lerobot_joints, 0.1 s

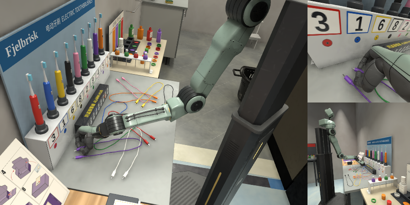R joints -69 13 70 -36 -54 95, 375 545 6, 3 43 -90, 100 -6 0, 0, tips 22 41 128, 25 67 131, 8 53 76, -13 50 68. Torso joints 754. Base. Camera -314 815 844, 55 -58 -60, -66 -75 11
{"j1.pos": -69.2, "j2.pos": 13.5, "j3.pos": 69.7, "j4.pos": -35.7, "j5.pos": -53.7, "j6.pos": 95.2, "grip.pos": 0, "thumb_x.pos": 22.0, "thumb_y.pos": 41.1, "thumb_z.pos": 128.1, "index_x.pos": 24.6, "index_y.pos": 67.1, "index_z.pos": 130.7, "middle_x.pos": 8.1, "middle_y.pos": 52.9, "middle_z.pos": 76.5, "ring_x.pos": -13.3, "ring_y.pos": 50.5, "ring_z.pos": 67.9, "t1.pos": 754.2, "forward.pos": 0.0, "left.pos": 0.0, "turn_left.pos": 0.0}

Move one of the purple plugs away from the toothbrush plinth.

{"j1.pos": -71.8, "j2.pos": 11.2, "j3.pos": 75.9, "j4.pos": -35.5, "j5.pos": -59.2, "j6.pos": 94.3, "grip.pos": 0, "thumb_x.pos": 23.0, "thumb_y.pos": 45.0, "thumb_z.pos": 127.1, "index_x.pos": 25.6, "index_y.pos": 63.1, "index_z.pos": 128.7, "middle_x.pos": 8.2, "middle_y.pos": 53.8, "middle_z.pos": 76.2, "ring_x.pos": -14.1, "ring_y.pos": 52.2, "ring_z.pos": 67.4, "t1.pos": 754.2, "forward.pos": -0.1, "left.pos": 0.0, "turn_left.pos": 0.0}
